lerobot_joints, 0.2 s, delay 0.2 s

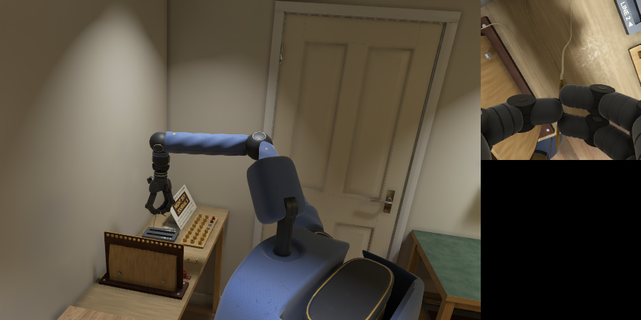R joints -66 146 66 79 -84 25 -137, 886 -286 260, -4 7 -100, -1 -100 -7, 0, tips 0 -10 158, 15 8 160, -15 8 160. Torso joints 646. Base. Camera -311 643 1073, 59 -74 -33, -76 -64 7
{"j1.pos": -65.6, "j2.pos": 146.0, "j3.pos": 66.4, "j4.pos": 79.0, "j5.pos": -83.7, "j6.pos": 25.4, "j7.pos": -137.3, "grip.pos": 0, "thumb_x.pos": 0.0, "thumb_y.pos": -10.0, "thumb_z.pos": 158.1, "index_x.pos": 15.2, "index_y.pos": 7.7, "index_z.pos": 159.7, "middle_x.pos": -15.2, "middle_y.pos": 7.7, "middle_z.pos": 159.7, "t1.pos": 646.1, "forward.pos": 0.0, "left.pos": 0.0, "turn_left.pos": 0.0}

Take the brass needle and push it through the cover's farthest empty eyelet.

{"j1.pos": -65.1, "j2.pos": 144.8, "j3.pos": 65.5, "j4.pos": 79.0, "j5.pos": -83.6, "j6.pos": 25.8, "j7.pos": -138.0, "grip.pos": 0, "thumb_x.pos": 0.0, "thumb_y.pos": -3.3, "thumb_z.pos": 154.1, "index_x.pos": 15.2, "index_y.pos": 2.1, "index_z.pos": 156.7, "middle_x.pos": -15.2, "middle_y.pos": 2.2, "middle_z.pos": 156.7, "t1.pos": 646.2, "forward.pos": -2.8, "left.pos": 1.2, "turn_left.pos": 1.0}
